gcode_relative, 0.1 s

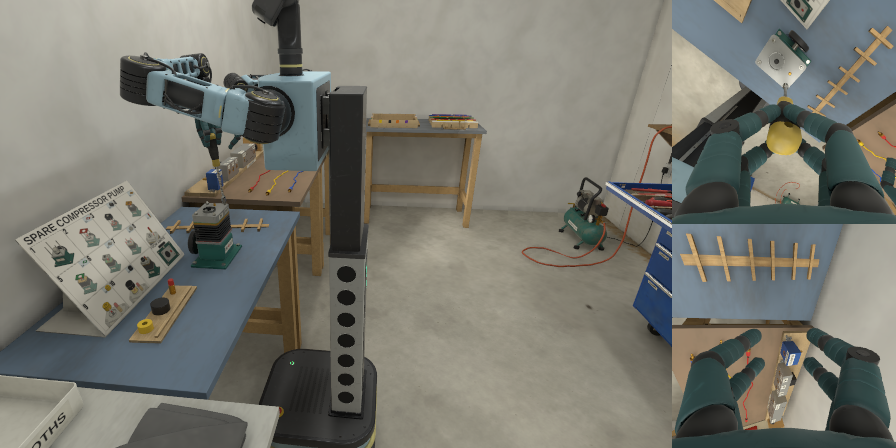R 404 -327 325, 36 -9 -93, 92 19 34, 46, tips 18 -31 131, 19 31 131, -19 31 131, -19 -31 131. L 332 -66 384, -11 3 -99, 64 -76 -9, 2, tips 20 7 129, 19 -11 130, -19 -7 129, -19 11 130. Base. Camera -204 1111 667, 11 -90 -42, -99 -12 0

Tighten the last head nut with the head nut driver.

T2 G91 G1 X-1.6 Y0.8 Z0.2 A-1.1 B-0.6 C-10.2 S0.0
